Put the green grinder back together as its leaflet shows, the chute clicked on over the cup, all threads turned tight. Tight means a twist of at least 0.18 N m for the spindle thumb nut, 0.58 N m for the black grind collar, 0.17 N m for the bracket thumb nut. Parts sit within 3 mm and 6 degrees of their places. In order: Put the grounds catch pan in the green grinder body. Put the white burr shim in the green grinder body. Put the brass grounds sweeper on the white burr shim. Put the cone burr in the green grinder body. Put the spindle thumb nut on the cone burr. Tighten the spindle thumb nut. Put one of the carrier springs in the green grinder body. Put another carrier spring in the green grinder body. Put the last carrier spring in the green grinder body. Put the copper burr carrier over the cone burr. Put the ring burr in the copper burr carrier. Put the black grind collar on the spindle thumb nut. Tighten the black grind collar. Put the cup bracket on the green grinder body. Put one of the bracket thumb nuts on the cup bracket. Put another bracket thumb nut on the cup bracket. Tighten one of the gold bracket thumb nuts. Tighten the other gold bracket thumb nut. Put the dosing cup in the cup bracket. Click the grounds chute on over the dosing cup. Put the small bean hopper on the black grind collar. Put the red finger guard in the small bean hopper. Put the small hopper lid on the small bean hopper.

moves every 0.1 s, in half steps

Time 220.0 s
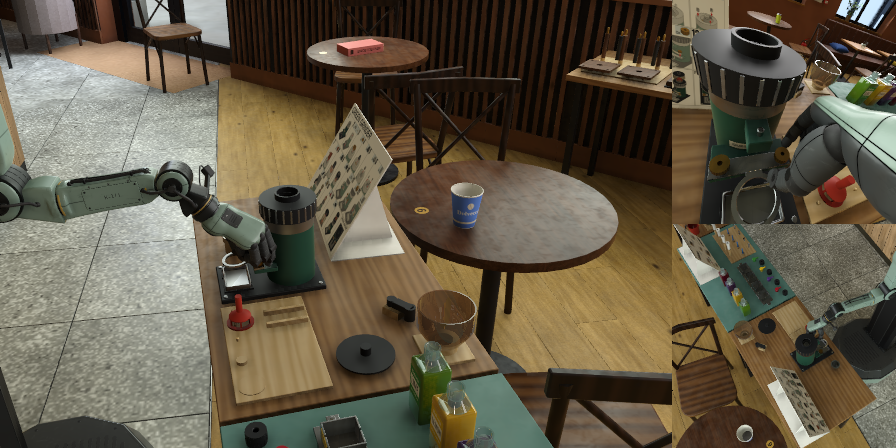C529 R447698564511595529594500465023t520527649i520587650m508552589r487548579e326646545

hold
hold
Ri500499500
R499500502
hold
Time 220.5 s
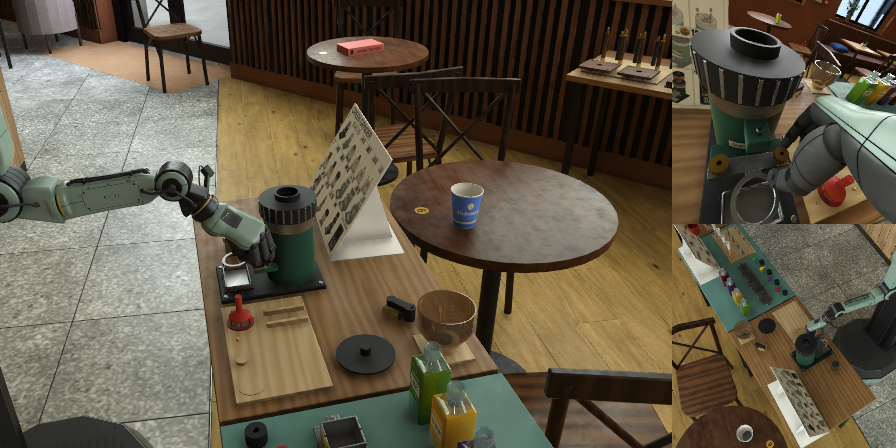C529 R447698564511595529594500465022t520527649i520585650m508552589r487548579e326646545

hold
R493500500
R483498502
R473498494
R465502485
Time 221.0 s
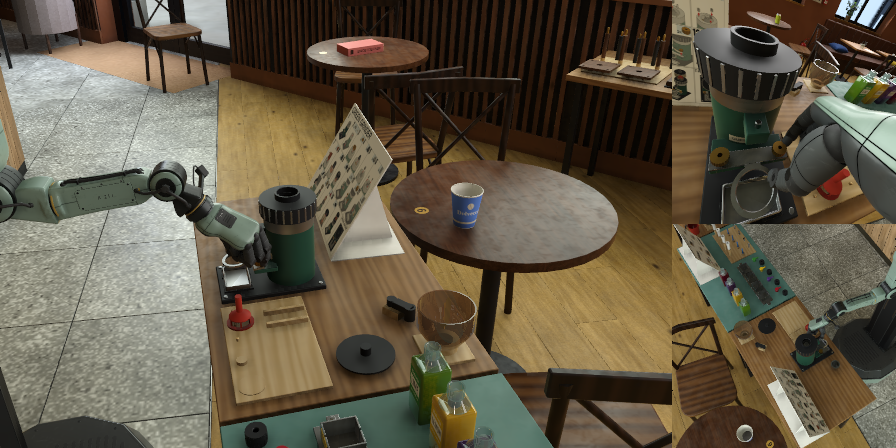C529 R443698563511595529593500465025t520527649i519591650m508552589r487548579e322646544

R458502497i500493500
R458500517i501492499
R479500541i501491499
R508502551i501493499
R537502533i500498500
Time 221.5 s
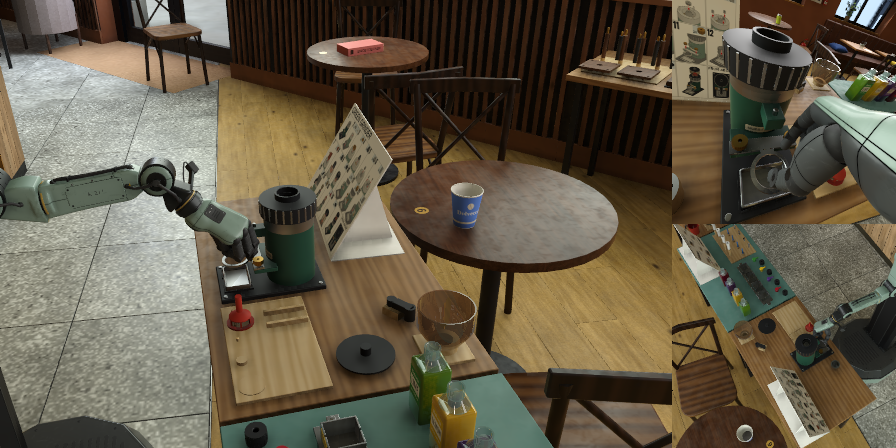C529 R439698570511595529593500464020t520527649i520581649m508552589r487548579e317646543

R546502504i500501500
R533502479i499505501
R512504470i498511502
R497504466i497514502
R488504461i496518503
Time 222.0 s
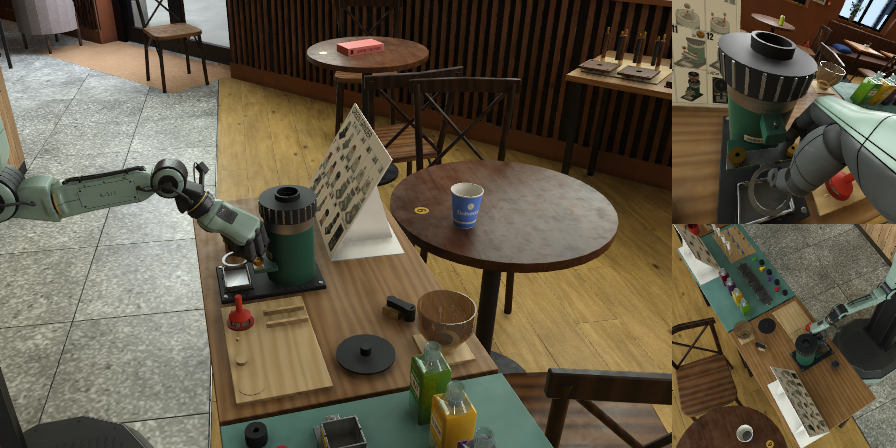C529 R444698569511595530594500466016t520527649i524572648m508552589r487548579e323646545

R480504458i496520503
R475504460i493523503
R477506468i491528503
R484508488i492529503
R488504500i494522500
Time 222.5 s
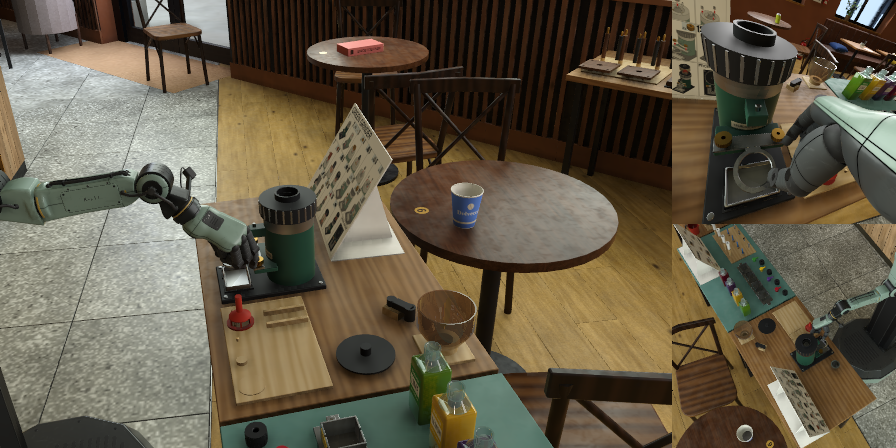C529 R438698563511595529593500465028t520527649i518597651m508552589r487548579e316646544

R486502504i496509499
R487500523500500500500i497500499
R498498540i498494500
R522498547t501511498i502494500m500500499r500500499
R548498548t502523494i504478499m500500497r500500497
